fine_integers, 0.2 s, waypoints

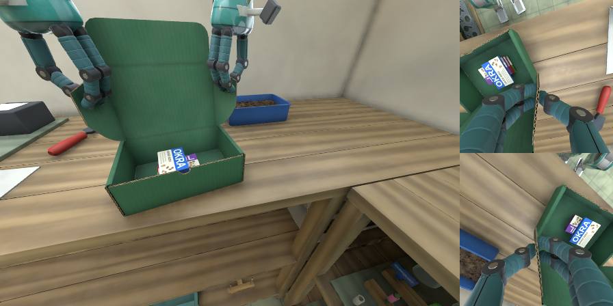R 529 -163 182, 6 5 -100, -50 86 2, 0, tips 0 -6 145, 12 7 146, -12 9 146. L 527 92 179, 6 -4 -100, 45 89 -1, 0, tips 0 7 145, 12 -6 146, -12 -7 146. Base. Head -21 34. Camera 191 -32 250, 77 -30 -56, -36 -93 0
52878,-16283,18231,-7981,29642,536,0,0,-560,14485,1151,749,14610,-1152,893,14591,52684,9203,17888,7133,29906,-353,0,0,744,14493,1151,-588,14556,-1152,-691,14633,0,0,0,-3702,5971

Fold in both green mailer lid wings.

52650,-15517,18210,-5514,30229,333,30,0,1947,12903,1152,-1248,13595,-1151,-1114,13604,52394,8404,17873,4834,30340,-207,0,0,-1777,12984,1152,1150,13619,-1152,1297,13579,3,9,-1,-3700,5970
